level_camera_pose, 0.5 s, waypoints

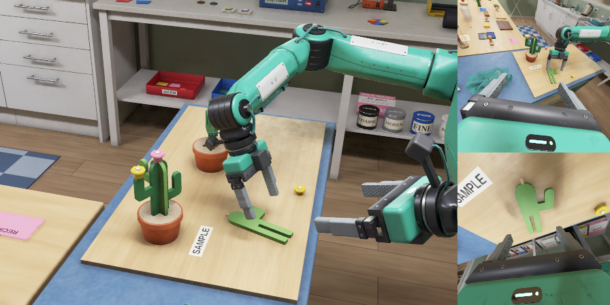R 90 667 943, 36 91 -23, 53 1 85, 95. L 185 449 628, -64 45 63, 70 -1 72, 110. Base. Camera 750, 1 50 87, 100 -3 0
R523667486536591477553501585095 L546612407436545563570499572110 B500500500

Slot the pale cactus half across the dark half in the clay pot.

R523680485536590477552501585072
